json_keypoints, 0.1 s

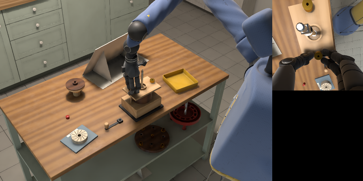R 675 -55 1020, 0 0 -100, -80 61 0, 22, tips 0 -23 176, 15 22 178, -15 21 177. Camera 24 1093 2122, 36 -67 -64, -87 -49 1
{"arm": {"points": [674.8, -55.0, 1139.6, 692.1, -67.4, 1019.6, 658.8, -42.1, 1019.5], "thumb": [0.0, -23.0, 176.0], "index": [15.2, 21.8, 177.6], "middle": [-15.2, 21.0, 177.3]}}

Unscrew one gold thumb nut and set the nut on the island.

{"arm": {"points": [674.7, -55.6, 1139.3, 685.8, -74.7, 1019.3, 664.6, -36.2, 1019.2], "thumb": [0.0, -23.7, 176.0], "index": [15.2, 23.4, 177.6], "middle": [-15.2, 22.9, 177.3]}}
